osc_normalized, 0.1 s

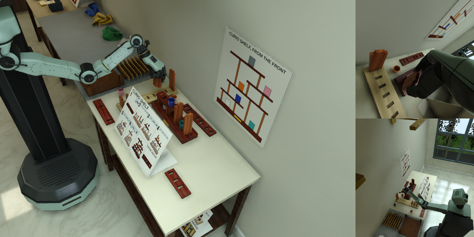R 292 731 985, 0 -1 -100, 86 51 0, 32, tips 19 21 148, 20 90 150, 8 54 76, -14 52 67. Base. Camera 1557 41 2111, -58 39 -72, 53 85 4

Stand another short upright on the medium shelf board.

[0.039, -0.001, 0.010, -0.001, -0.002, 0.112, 0.71, 0.000, 0.000, 0.000, 0.000, 0.000, 0.000, 0.000, 0.000, 0.000, 0.000, 0.000, 0.000, 0.000, 0.000, 0.000]
